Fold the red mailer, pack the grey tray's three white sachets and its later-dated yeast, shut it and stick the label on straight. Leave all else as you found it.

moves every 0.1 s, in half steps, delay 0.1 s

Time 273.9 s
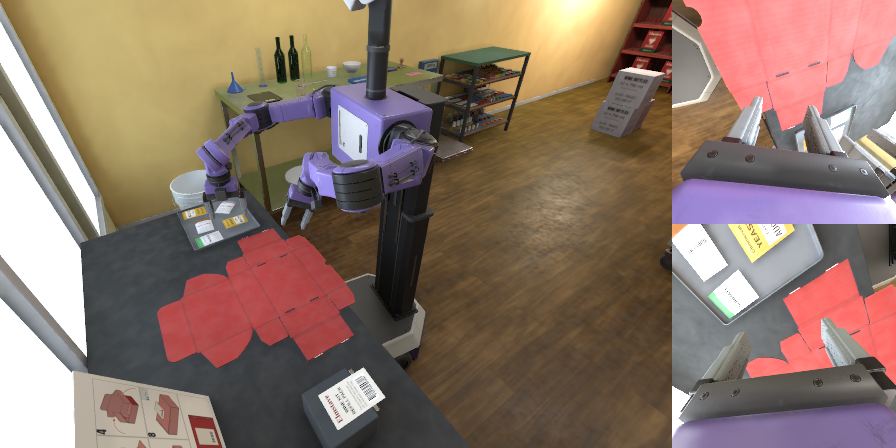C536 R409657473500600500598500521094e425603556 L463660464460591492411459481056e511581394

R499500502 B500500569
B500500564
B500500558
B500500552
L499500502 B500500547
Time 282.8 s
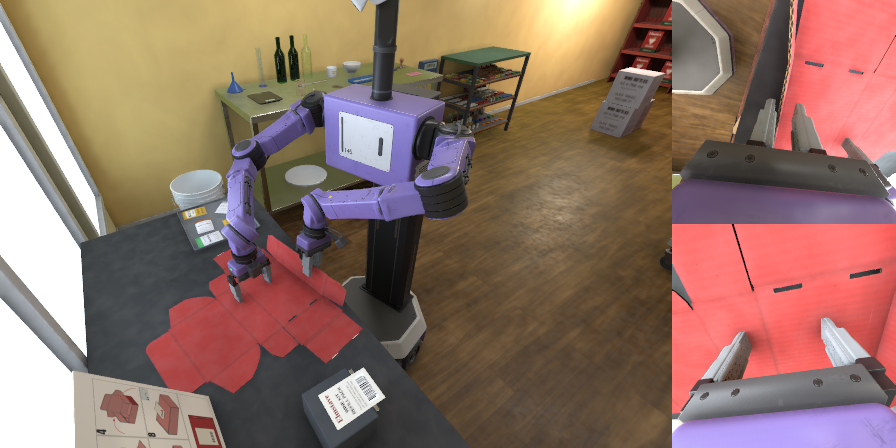C536 R434687423500600500570500572094e425618505 L477675429487598486432481429024e549587396

hold
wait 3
R502526501 L506466502504492501500
R502528501 L519436508507482500500e528462495
L547444517508470503500e542462492
L572486522506462502476e549482487
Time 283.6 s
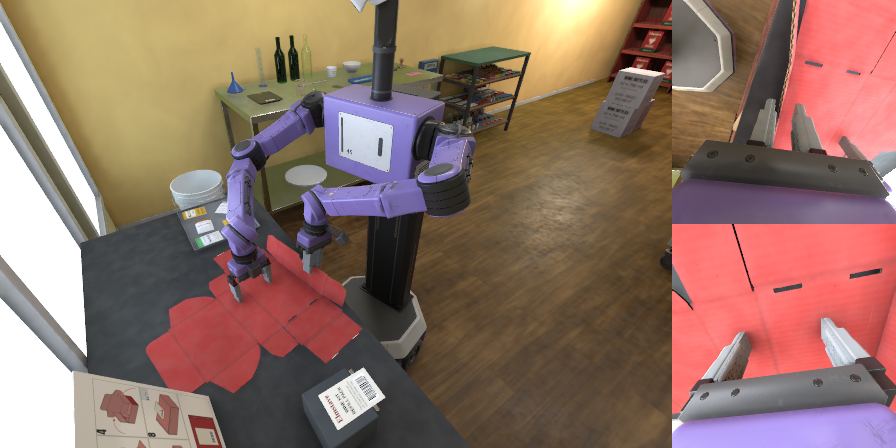C536 R434687423500600500570500572094e425618505 L478670429487598487435482427024e551585395

L577532511505458503500
L568560492507456504500
L549580470507456504500
L538586454507456504500e538548490
L535566437507458504500e556538489
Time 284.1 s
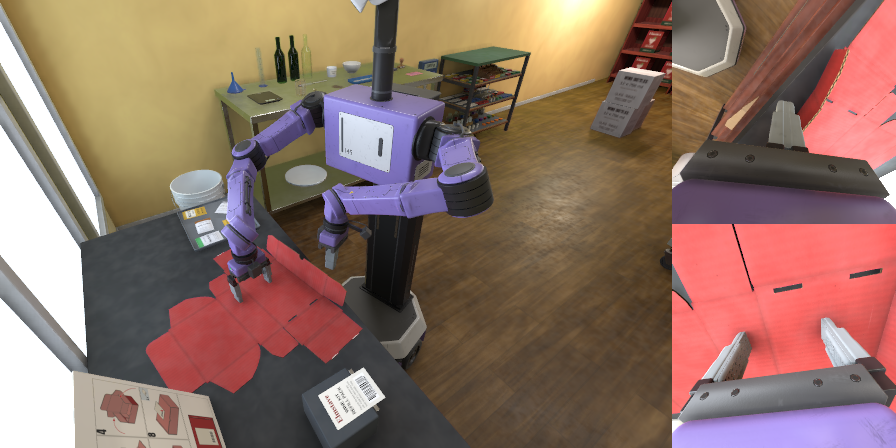C536 R434687423500600500570500572094e425618505 L493675431487598487460483410000e561585393

L535536427505462503500e566524491
L524514417505466503500
L505504414505468503500
L479502416508468506500
L461502426512470508500
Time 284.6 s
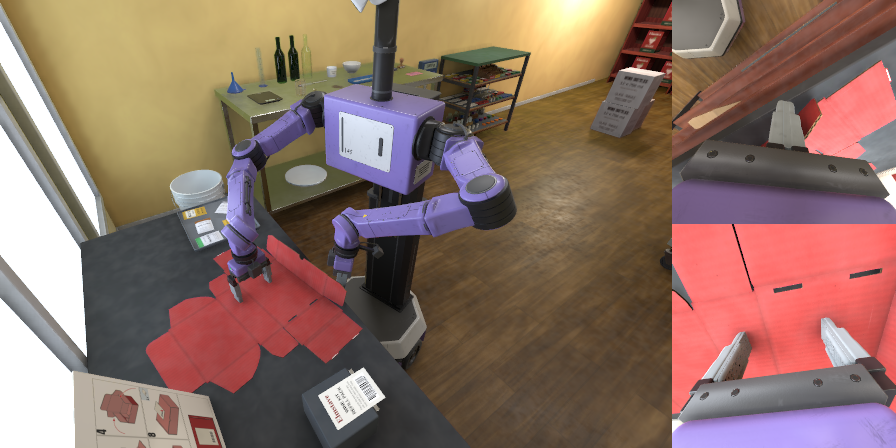C536 R434687423500600500570500572094e425618505 L499683416488599488487486402000e572590391

L447502443518472512500
L440502460526474515500
L434502477533476512500e484520499
L429502491534476506500e463526502
L426506510536476497500e439526505
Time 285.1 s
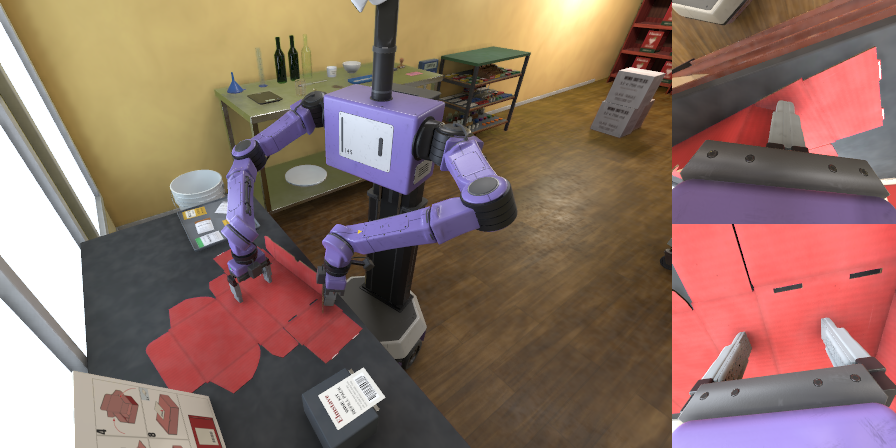C536 R434687423500600500570500572094e425618505 L489683405482598499508501400000e572592391

L428508529532476488500e424522509
L438510545528476480500
L453512560521478473500
L473510566511478466500
L485508565502478465500
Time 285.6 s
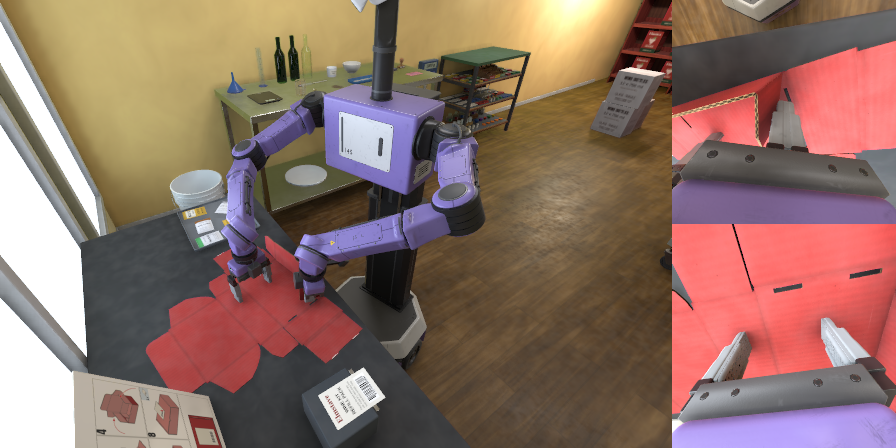C536 R434687423500600500570500572094e425618505 L476684412489598518527520406000e557596393

L494506544498484474500
L499502516
L501498474
L502486443e519500493
Re502510504 L507456432e529486488
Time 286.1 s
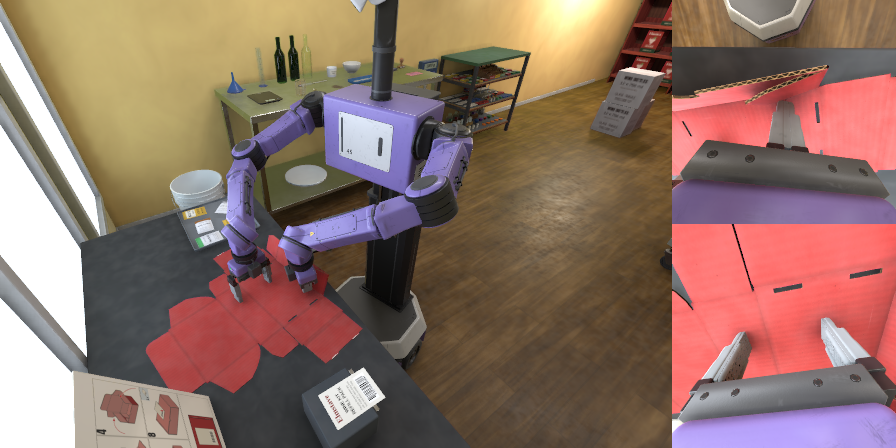C536 R434687423500600500570500572094e425618505 L474685420503598518539515409000e546593397

L511422440500498500530e538466487
L511400447497488501500e541444489
L505402450493478500500e536444493
L490450433490472501500
L470504412490470501526
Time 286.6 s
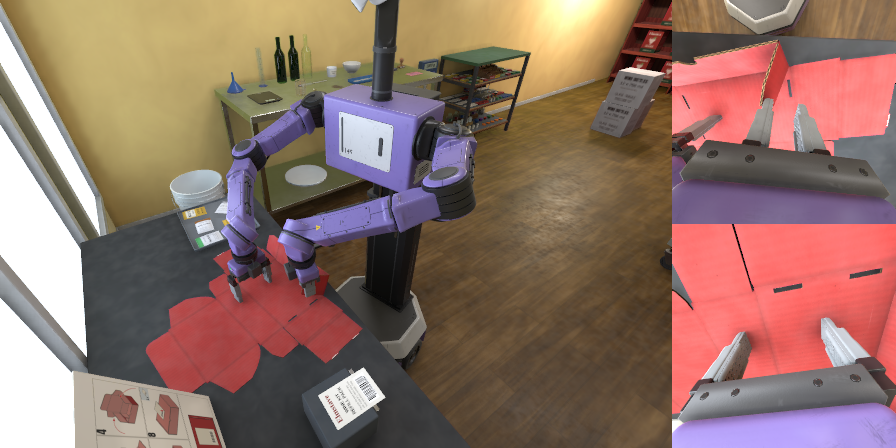C536 R434687423500600500570500572094e425618505 L476669408501599516544514411030e554586394

L459548396490470501500
L453562391492470502500
L453566391491470503500e448552516
L456566393491472503500e447558522
L463566412491478503500e453558524
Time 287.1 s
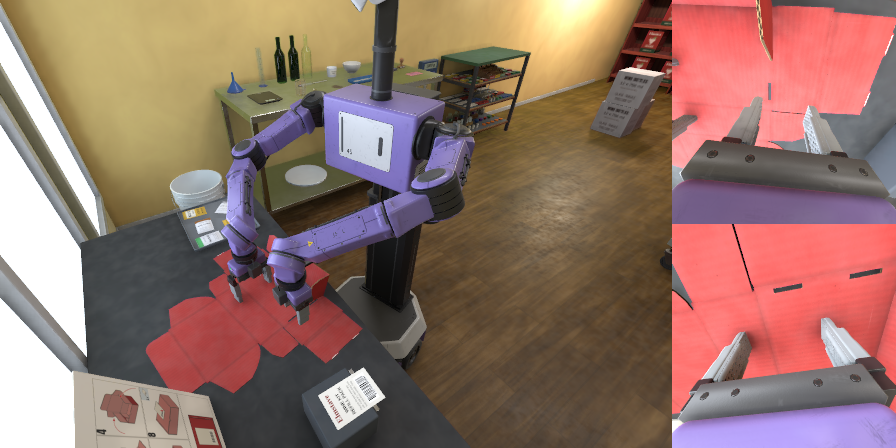C536 R434687423500600500570500572094e425618505 L469674388498599510563509423056e547590396

L470562437492484502500
L480556465494490501500
L488546482
L492532494
L492518502
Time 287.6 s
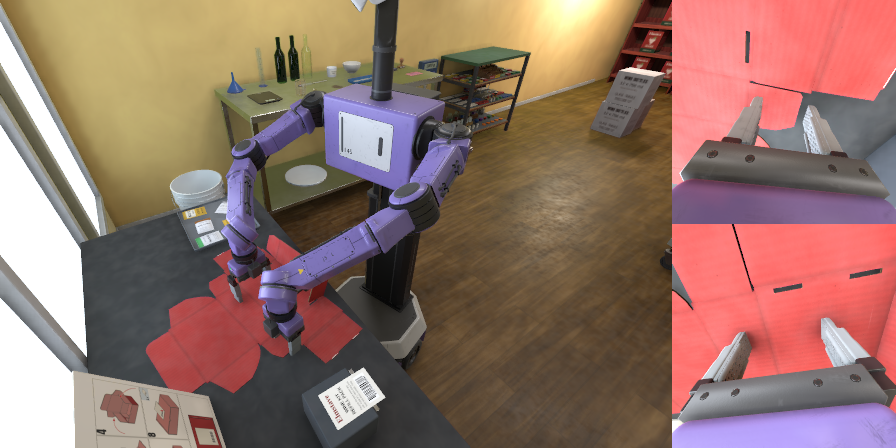C536 R434687423500600500570500572094e425618505 L464686376496600505571506430056e538600401

L488508507
L483504510
L484504509
hold
R502528501 L491502503
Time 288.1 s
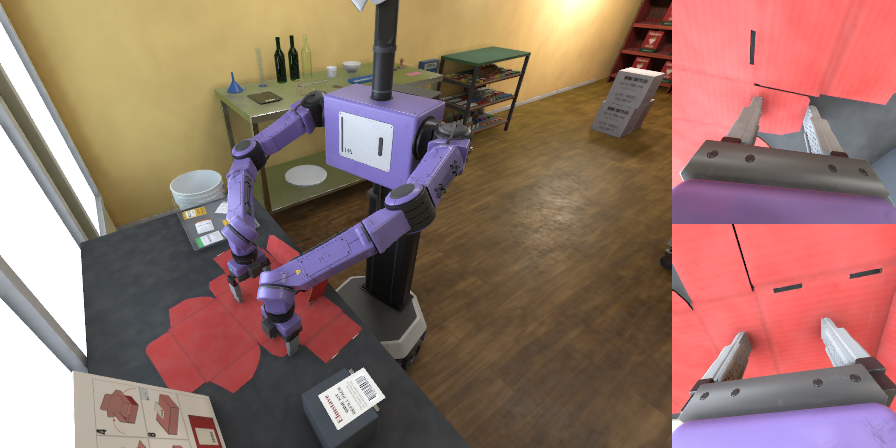C536 R434687423500600500570500572094e425618505 L462688377496600504571506430057e536601402

hold
R501528503 L491502503
hold
hold
L491498503
L491494503
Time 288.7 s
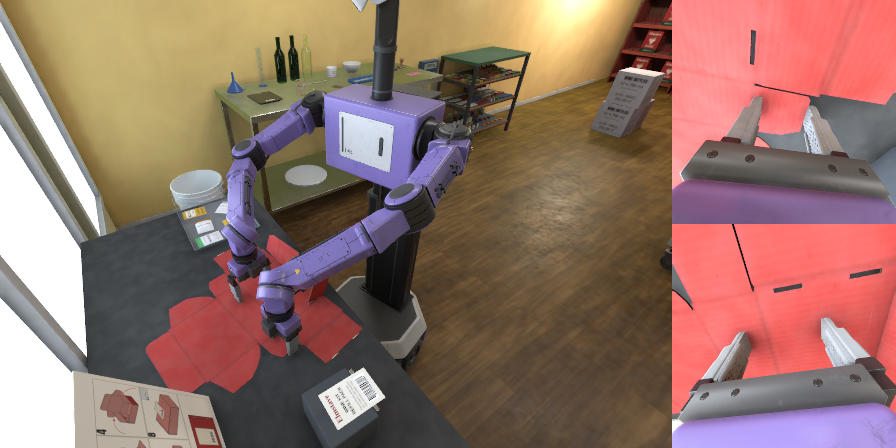C536 R434687423500600500570500572094e425618505 L462688377496600504571505430057e536601403

L489486505
L487478505
L482462512507502507500
L476448518511502512500
L465438527520500521500e528482483
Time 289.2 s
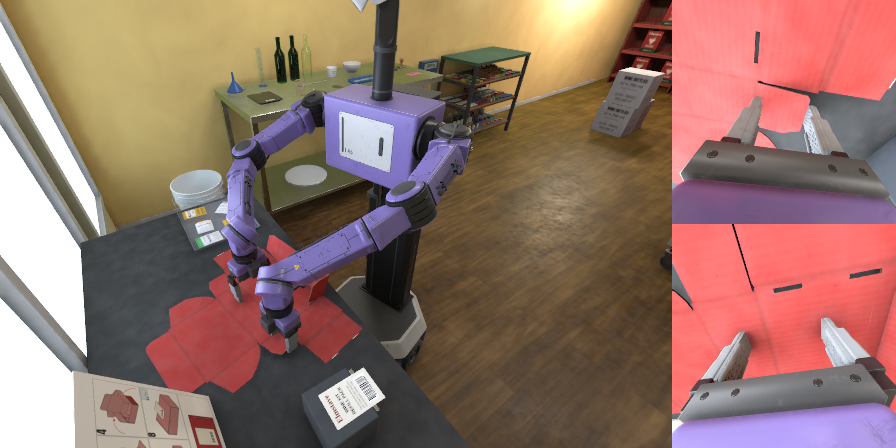C536 R434687423500600500570500572094e425618505 L462684378496600504571505430057e537598402

L458442534528500526500
L450450541534500532500
L447462546535502533500
L443476549534500535500
L442492550534500535500
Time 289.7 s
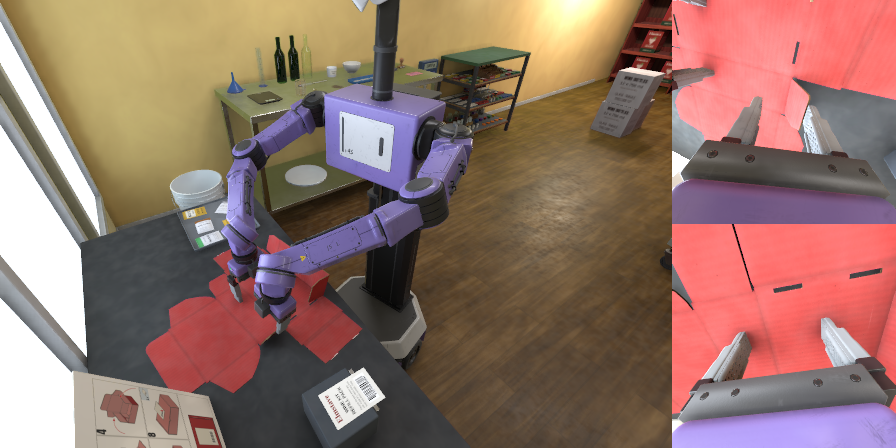C536 R434687423500600500570500572094e425618505 L455670384479596521568529433056e542596398

R502528501 L444508547532500531500
L448524545527500528500
L452542540518500519500e481552514
L457556536e474548521
L462562532e466544525
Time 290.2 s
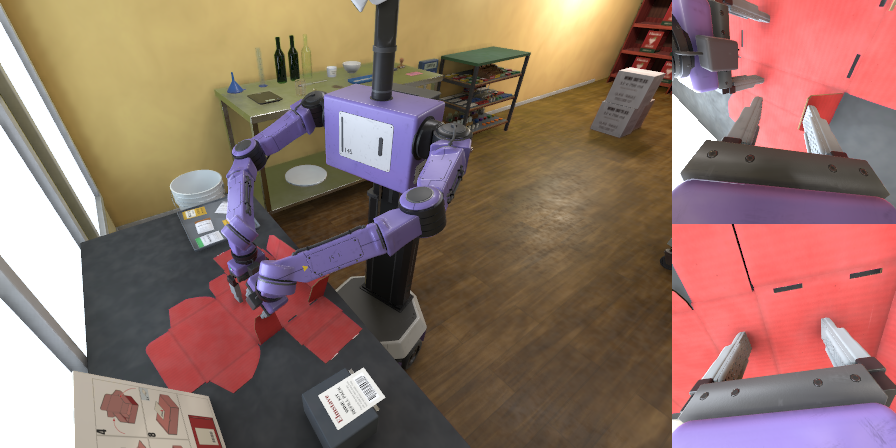C536 R434687423500600500570500572094e425618505 L445670395461583539559555441056e542603399

R502528501 L470564523
L481550514
R502528501
hold
L498502496
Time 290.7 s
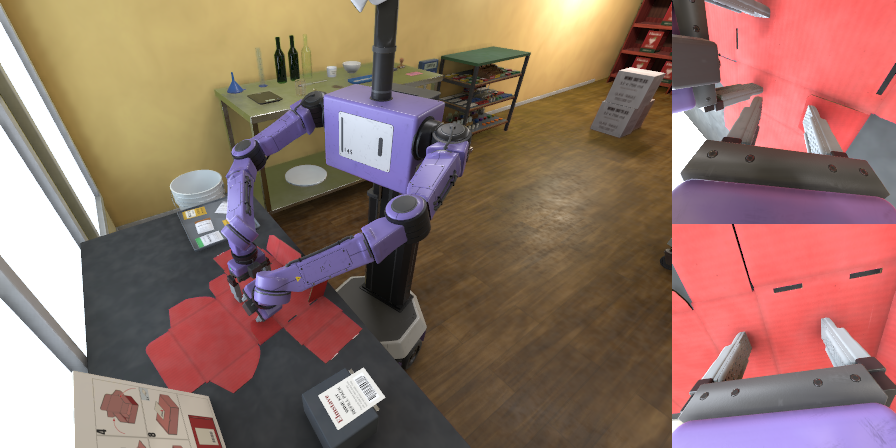C536 R434687423500600500570500572094e425618505 L439680400459582540558557442056e537610404

R502528501 L505476489
L517448478501500498500
L532430464499500497500
L539434456498500496500
L528458466
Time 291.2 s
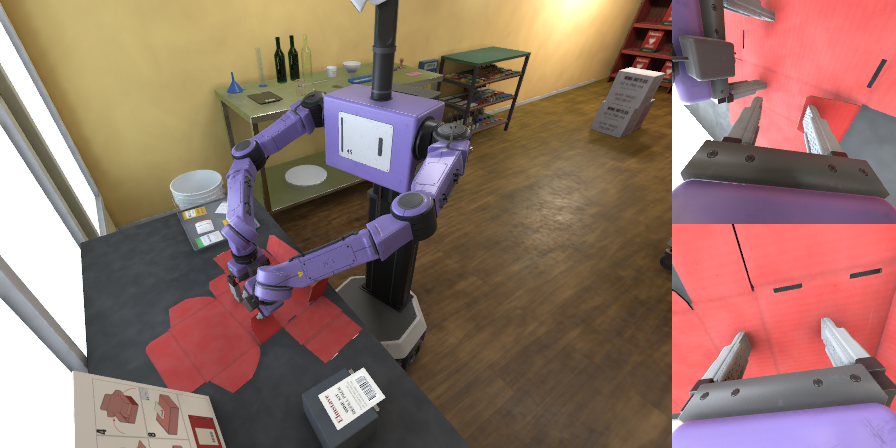C536 R434687423500600500570500572094e425618505 L442673398459582540559557442056e540605401

L513480480
hold
hold
hold
hold
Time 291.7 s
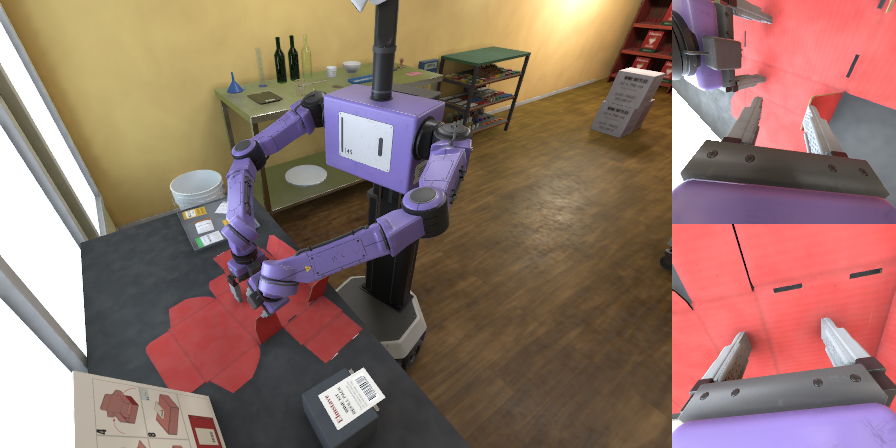C536 R434687423500600500570500572094e425618505 L446667394460583539559556442056e544601398

hold
L496508495
hold
hold
L498508496
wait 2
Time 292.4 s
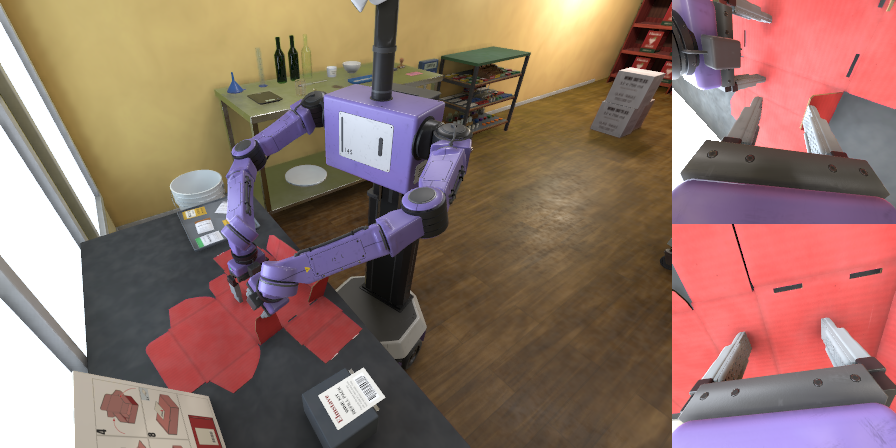C536 R434687423500600500570500572094e425618505 L446667393460583539559556442056e544601398

hold
L531498472493500493508e521492487
L565492447487500484500e542476480
L596490432478500478500e562464472
L610498437478500476500
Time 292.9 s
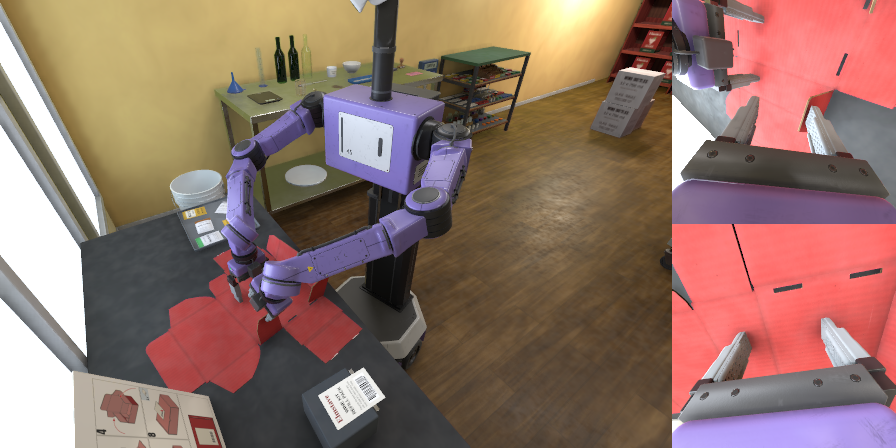C536 R434687423500600500570500572094e425618505 L450667390463586536561552440064e547600397

L614514452478500476500
L617530463478500476500
L615548476478500476500
L614560485477500473500e566484491
L610566490479500474500e559494494
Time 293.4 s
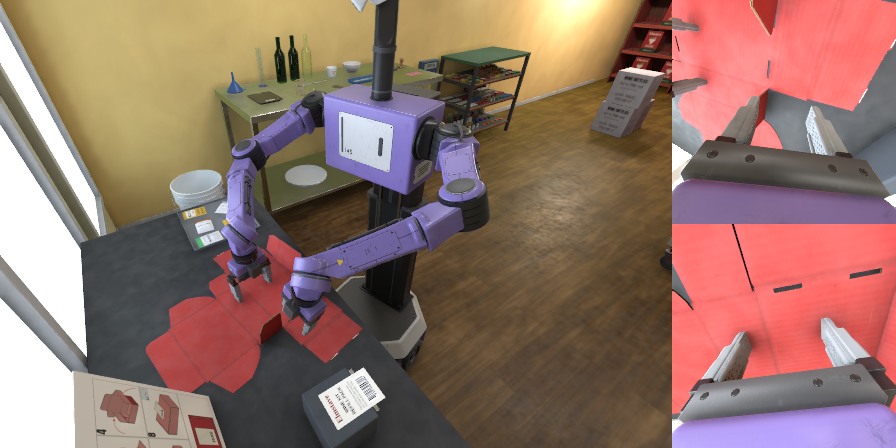C536 R434687423500600500570500572094e425618505 L474670381478595520568530433064e562592392

L605568491478500476500
L584564494482500481500
L558560496488500485500
L531552497
L511544498
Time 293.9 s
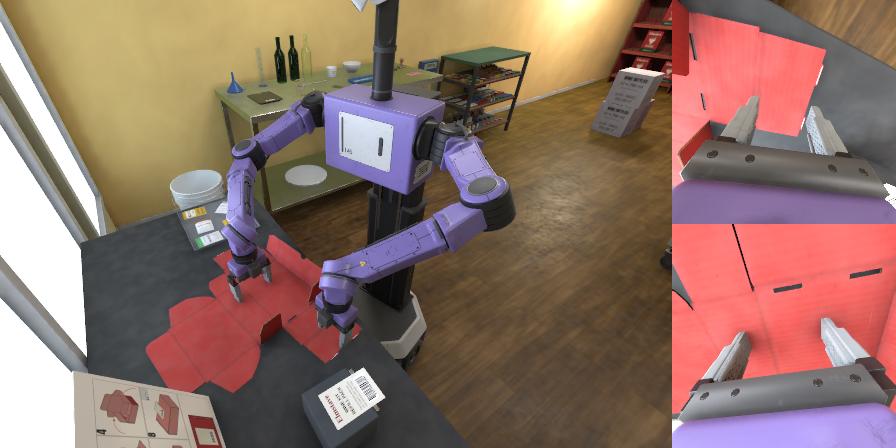C536 R434687423500600500570500572094e425618505 L495683379493600506571509430064e572591391

L500530500
L493516503
L487508508
L482508512
L481508514
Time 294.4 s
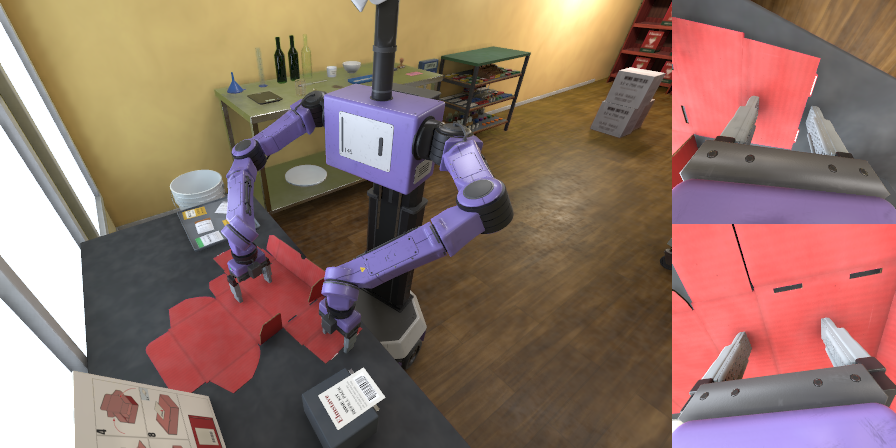C536 R434687423500600500570500572094e425618505 L497687380495600504571506430064e571593391

R502528501 L484506509500500500500
R501528503 L488504504494502494500e488502499
L489500502489502488500
L489496502483502482500
L488490504483500482500
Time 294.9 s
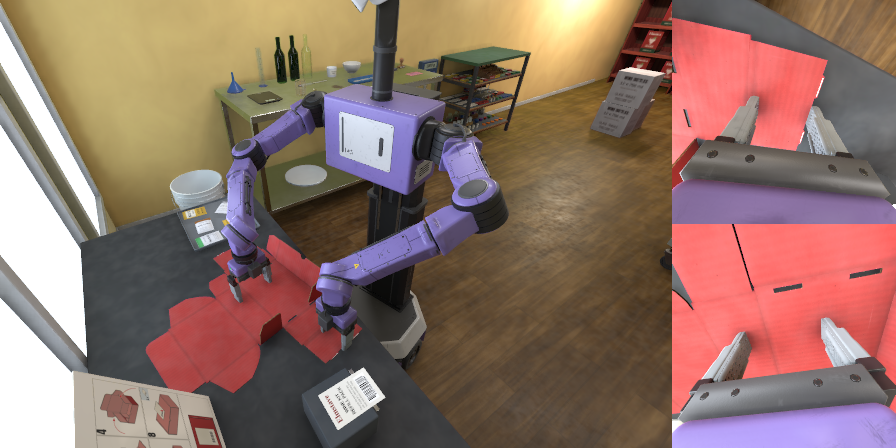C536 R434687423500600500570500572094e425618505 L495688381499600501571501430064e568592391

L486476507496500495500
L481460511511502512500
L476444518524502526500
L469438525530502530500
L460440531532500531500e550502497
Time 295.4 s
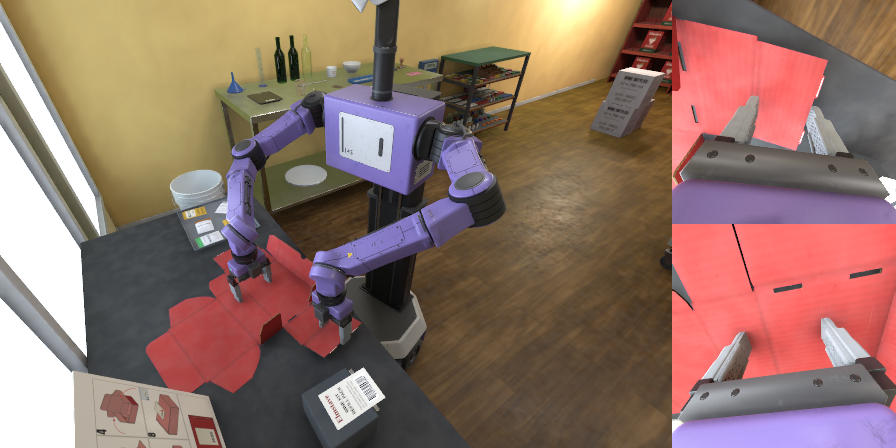C536 R434687423500600500570500572094e425618505 L494681382501600499571498430065e567588391

L452446540532500531500e540512498
L444456547531500533500
L437468554529500529500
L433488556522502522500
L433506556
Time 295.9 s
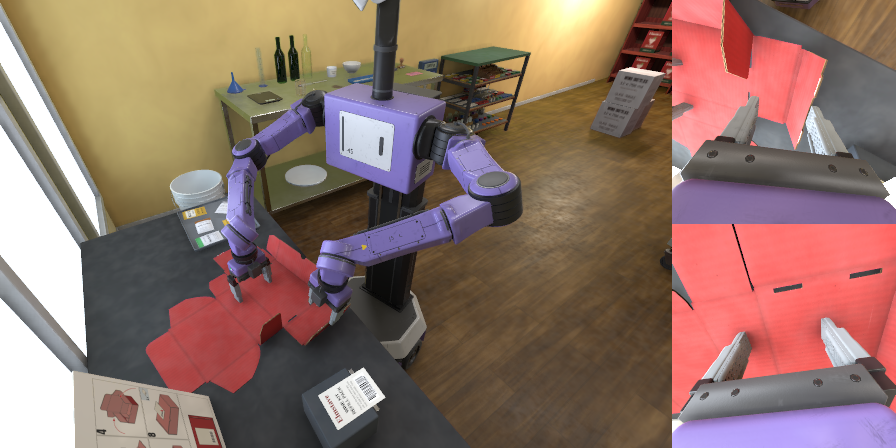C536 R434687423500600500570500572094e426617505 L487668389481596518569526432064e575589391

R502528501 L445520545
L466522525
L502504489503500502500
L537484455503498502485e549502499
L566488426e568504500
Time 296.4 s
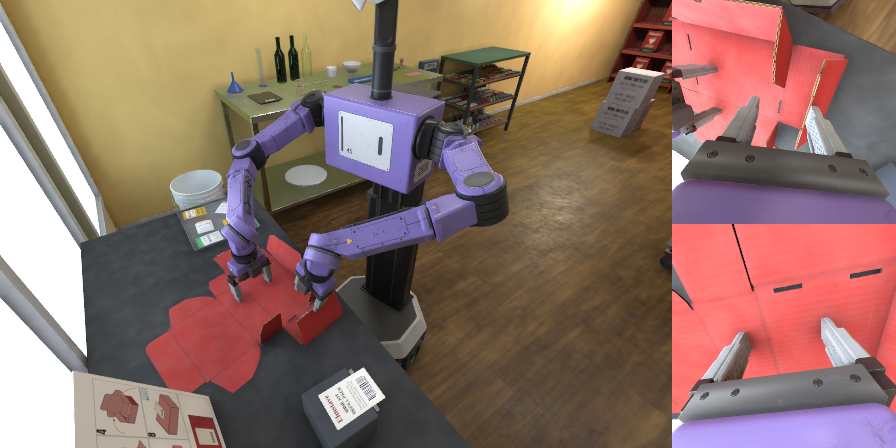C536 R434687423500600499570500572094e426617505 L478668398476594523567533433063e569589391

L577502417502500501482e571510502
R502528501 L575532420e558520503
L563556431
L533562462
L504550491500500500490
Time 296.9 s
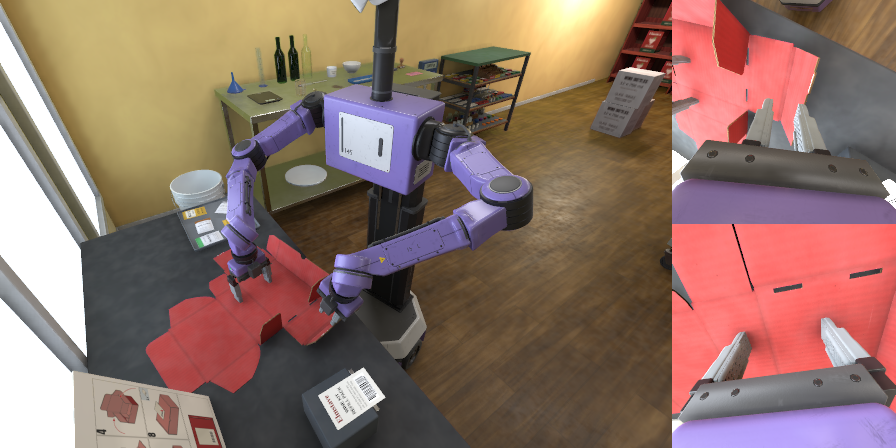C536 R434687423500600500570500572094e425618505 L493670383476594524567534434030e582592391

L483522510
L478500514500500500480
R502528501 L481488511503500502500
L487490505505500503500
L492494502
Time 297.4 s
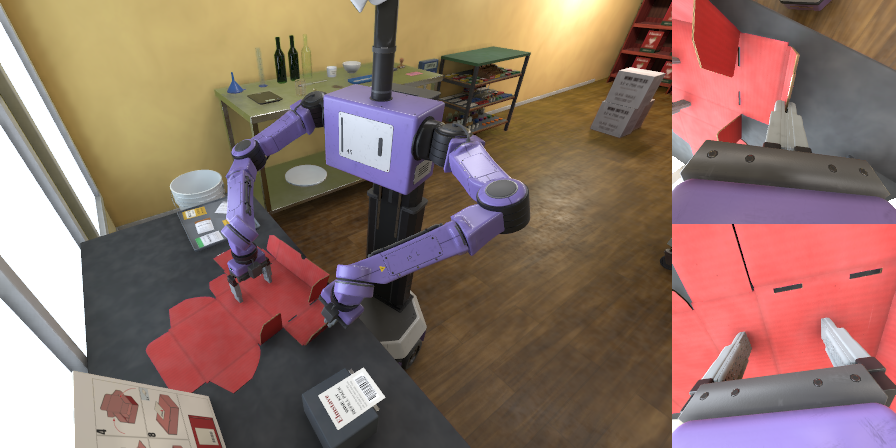C536 R434687423500600500570500572094e425618505 L492674384475594525567535434002e581593391

hold
hold
hold
R501528503 L493502500
hold
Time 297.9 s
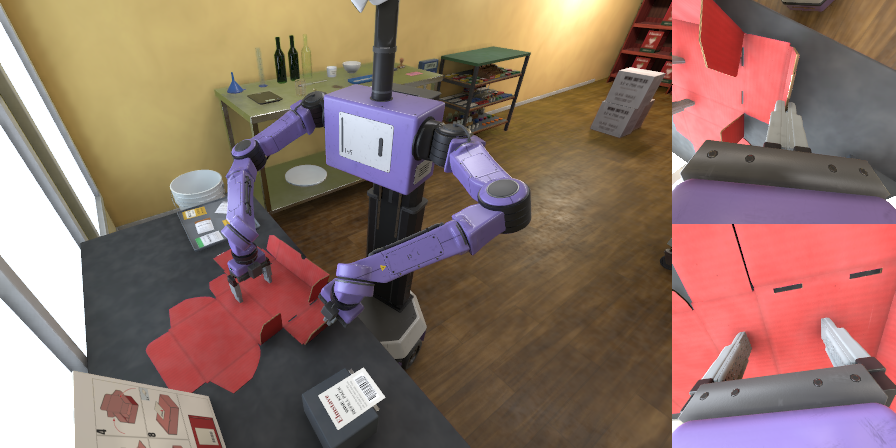C536 R434687423500600500570500572094e425618505 L492673384474593525566536435002e581593391

hold
hold
L492498502500500500500
L483476510492500490500
L472452520480500479500
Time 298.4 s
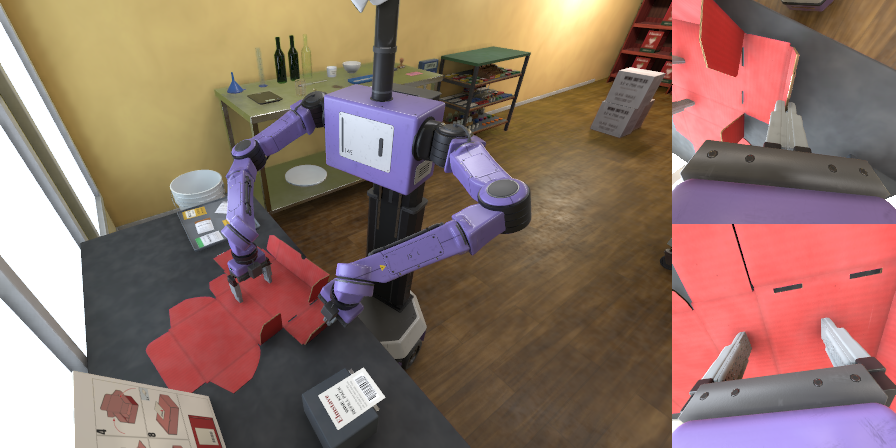C536 R434687423500600500570500572094e425618505 L492673384475593525567536434002e581593391

L459434533473500472500e438440502
L450432541471500468500e422434508
R499528502 L442440550471500468500e402436516
L436450556471500468500e388440526
L430462561471500468500e372448539
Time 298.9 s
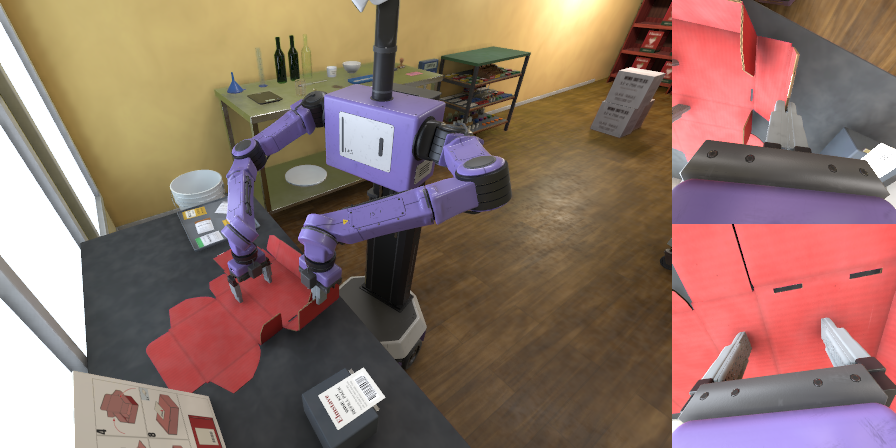C536 R434687423500600500570500572094e425618505 L485660392497600503571504430002e567580392

L425476565471502468500e363460553
L422492570471502468500e358472568
L424504567473502472500e362488576
L443512549482502481500
L468514522493500493500
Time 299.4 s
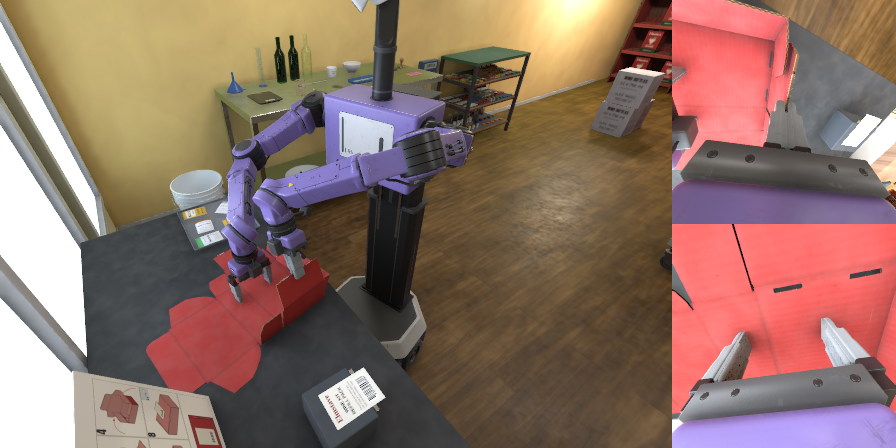C536 R434687423500600500569500572094e425618505 L471654406522595479568470433002e538571405

L503510488507500507500
L528502466518500519528
L532482459527500528500
L525462466530500530500e610500444
R499528502 L512460479523500523500
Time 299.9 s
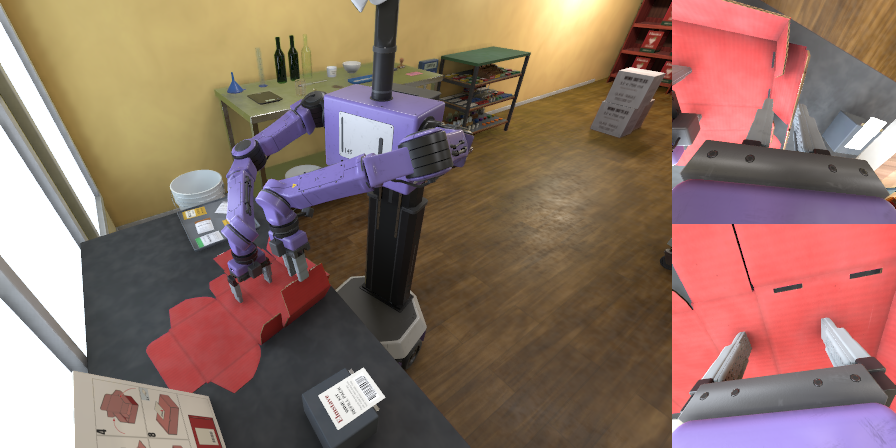C536 R434687423500600500569500572094e425618505 L473653403514598486570480431030e541571403

L504478491
hold
L495502497
hold
hold
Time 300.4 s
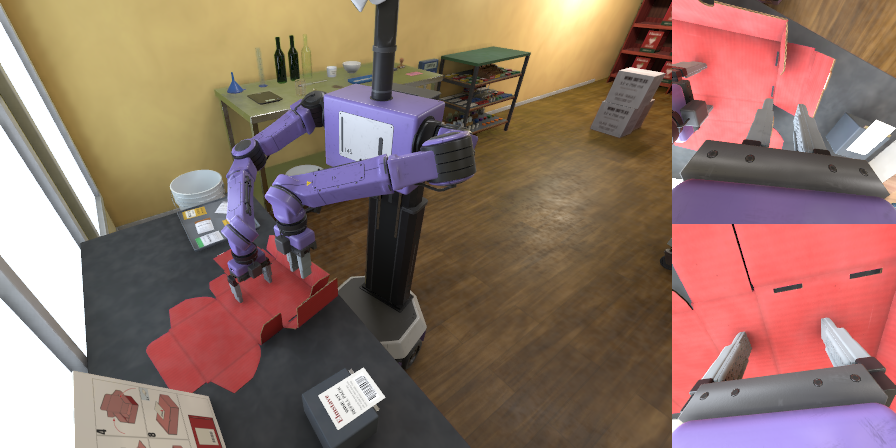C536 R434687423500600500569500572094e425617505 L474648402506600494571491430030e551571399

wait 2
L489516502503526499540
R501520503 L483526508504550501540
R501484506 L477536513506570502540e491540492
R501440513500502500500 L476538515506576502518e491544492
R505402532496508502500 L476536518506578502500e488548492
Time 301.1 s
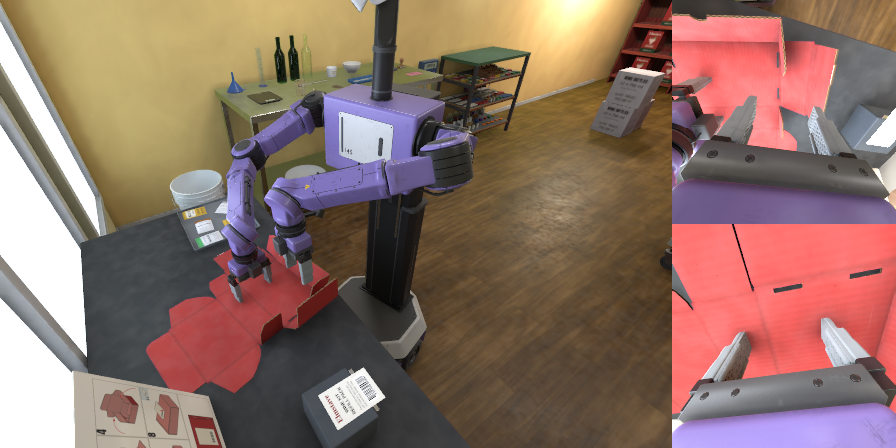C536 R434687423500600500569500572094e425617505 L472651403505600494554493416081e550574398

R508382556495518504500e447448561 L478534522506578502500e484542494
R520394581492524504500e446450577 L480534523506578502500e485544497
R530412595492528504460e451456583 L478536522506576502500e487544498
R549446603494528506460e461466583 L477536516505576503500e488546499
R566474607495528504460e471478575 L480540515503576502500e487544501
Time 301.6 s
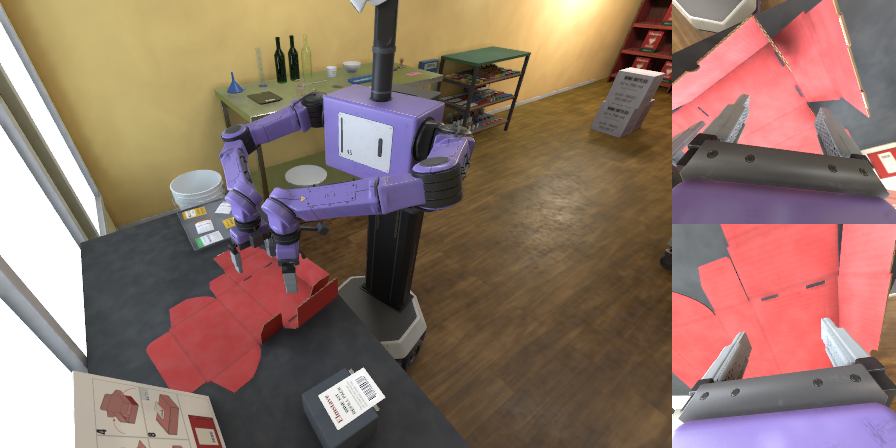C536 R437667435497600495577505563082e415608518 L467659407502600498499498400088e547583397

R579494608495526504460e479486568 L483552515503578502500e486550503
R582502611495526504460e484492559 L484568516503576502500e481556507
R582504611495526504486e489494553 L486590514503574499500e483566508
R578506606495526504500e492494545 L488606511502568501500e482572509
R555504576496518502500 L494606506500546500500e484564513
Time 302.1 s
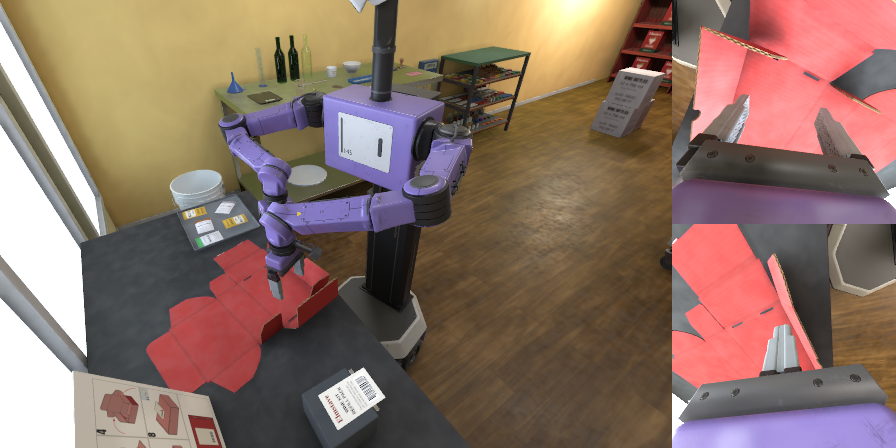C536 R452664457492599491588511547000e411605532 L463671410500600500446500416088e543594398

R530502542 L498592503499524502500e489554512
R510500514500504500500 L500570500
L500552500
L500532500
hold
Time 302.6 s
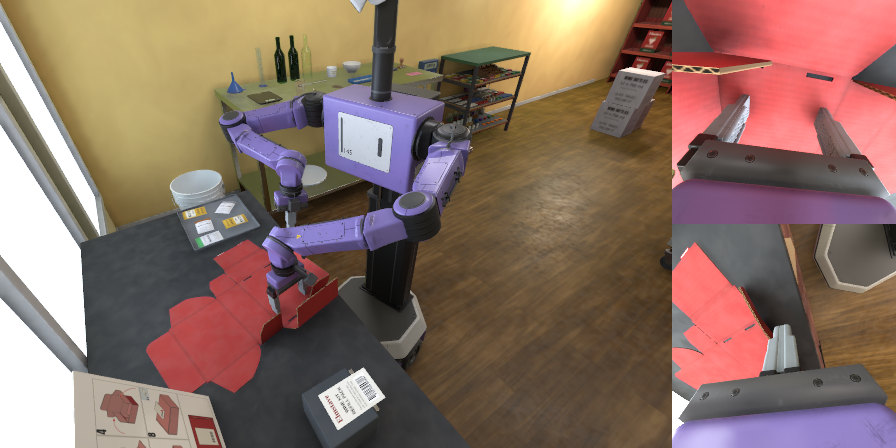C536 R459664467490599490591513539000e410604536 L462687411500600500430500429087e541605400

hold
hold
R497502498
hold
R492520497500504500500
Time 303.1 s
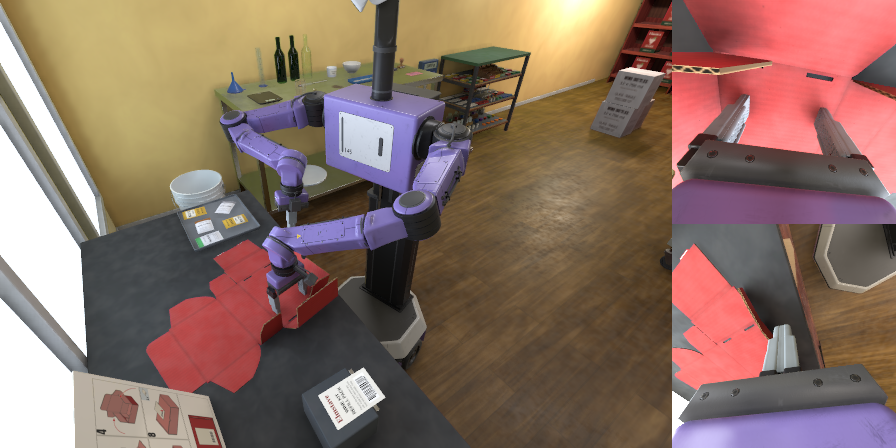C536 R460664467490599490591513539000e410604536 L462687411500600500430500429087e540605401

R483556493497508501500
R478590490496514502500e508546510
R475608490496516502500e511558512
R465592498494520501500e508544524
R447558515496524499500e501518549
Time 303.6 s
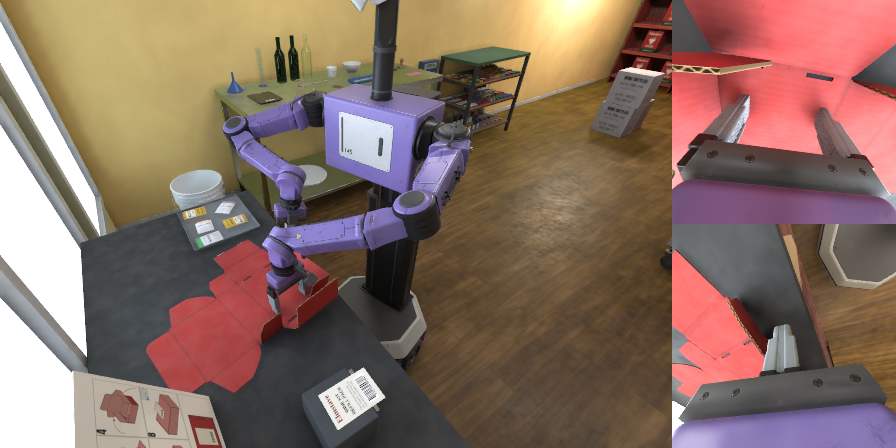C536 R457678466488599489594515531000e411610537 L462687411500600500430500429087e540605401

R427526519495530497500
R416508511496532495500
R416504489494532494500
R421502466492532490500
R437502450490530483500
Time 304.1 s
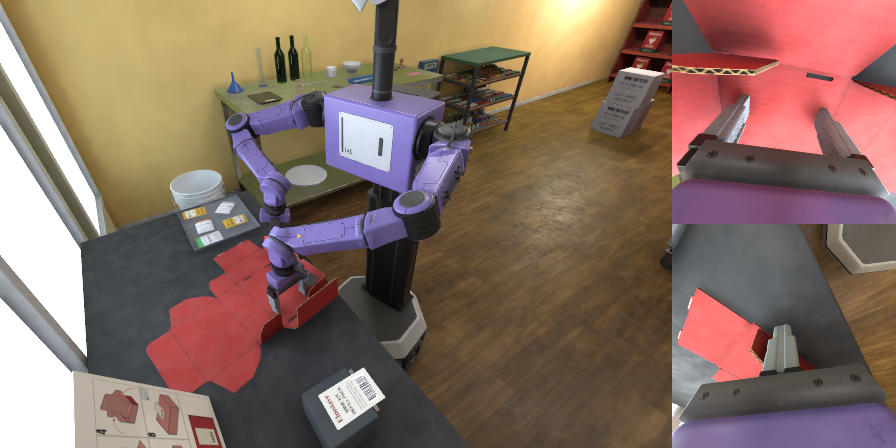C536 R442683468488598487599513510000e411611547 L462687411500600500430500429087e540605401

R453502442487528477500e501504503
R469502436488526471500e502510489
R485502429492524466500e503514473
R504504426500524464500e504514452
R520506427508524467500e507516432
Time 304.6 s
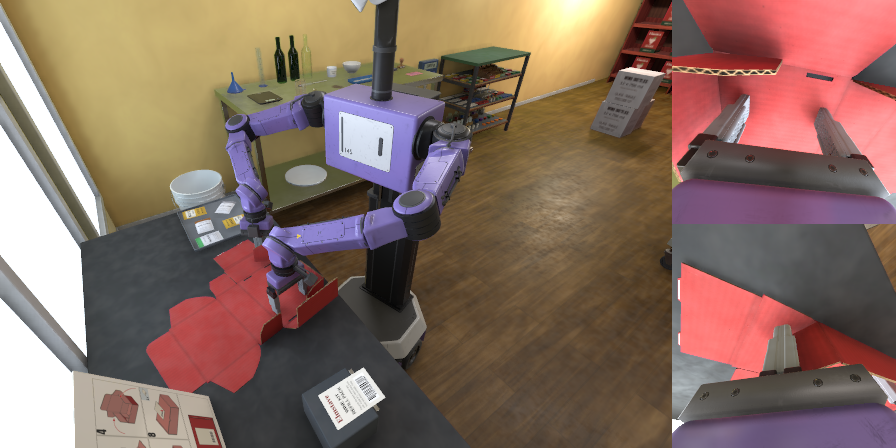C536 R434683456504598481599494490000e411611546 L462687411500600500430500429087e540605401

R539510435517524471500
R555512448526522476500
R565512464532522485500
R568508481535522495500
R556504492531520501500e519496433
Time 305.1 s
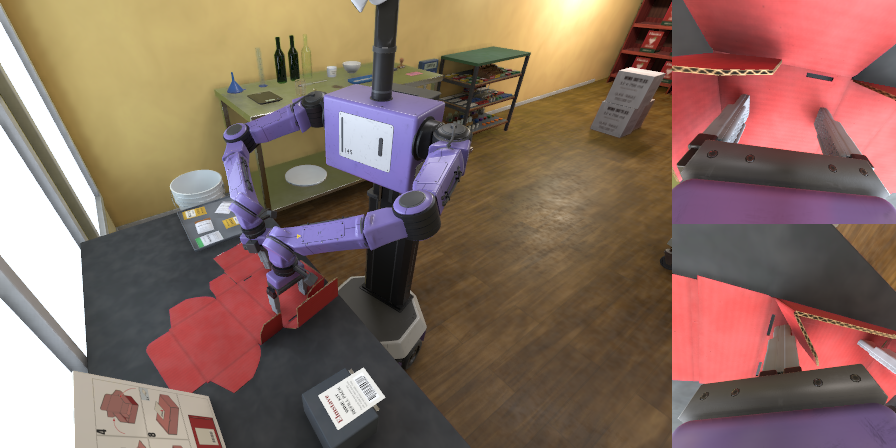C536 R444685445519598494593480471000e413613529 L462687411500600500430500429087e540605401

R534502496
R498500499
R456496497
R435472500
R435438507e483468525
